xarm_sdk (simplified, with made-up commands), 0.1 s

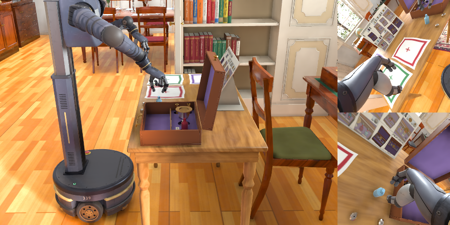R 454 -225 118, 0 -1 -100, 99 -17 0, 34, tips 15 22 124, 24 71 126, 6 72 126, -10 40 66, -22 39 60. L 331 269 205, 0 0 -100, -86 51 0, 52, tips 15 -13 125, 23 -81 126, 6 -80 125, -10 -40 66, -22 -39 59. Base. Camera 500 -2034 742, 0 92 -39, 100 -1 -2
right.set_servo_cartesian([454.2, -225.4, 117.8, -179.9, 0.4, 80.3])
right.set_gripper_position(305)
right.move_thumb(14.8, 22.0, 124.2)
right.move_index(24.1, 71.1, 125.5)
right.move_middle(6.3, 71.8, 125.7)
right.move_ring(-9.8, 40.2, 65.7)
right.move_little(-21.7, 39.3, 59.6)
left.set_servo_cartesian([331.4, 268.6, 204.9, 179.8, -0.1, -120.5])
left.set_gripper_position(461)
left.move_thumb(15.4, -13.5, 124.7)
left.move_index(23.3, -80.7, 125.9)
left.move_middle(6.2, -80.4, 125.2)
left.move_ring(-9.8, -40.3, 65.6)
left.move_little(-21.6, -38.6, 59.0)
base.move(0.0, 0.0, 0.0)

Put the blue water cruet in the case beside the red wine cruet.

right.set_servo_cartesian([453.8, -216.0, 108.8, -179.9, 0.3, 80.3])
right.set_gripper_position(301)
right.move_thumb(15.0, 22.0, 124.2)
right.move_middle(6.3, 71.7, 125.7)
right.move_ring(-9.8, 40.3, 65.8)
right.move_little(-21.5, 39.3, 59.6)
left.set_servo_cartesian([331.2, 268.6, 205.2, 179.8, -0.1, -120.5])
left.move_thumb(15.4, -13.6, 124.7)
left.move_middle(6.3, -80.7, 125.1)
left.move_little(-21.4, -38.6, 59.1)
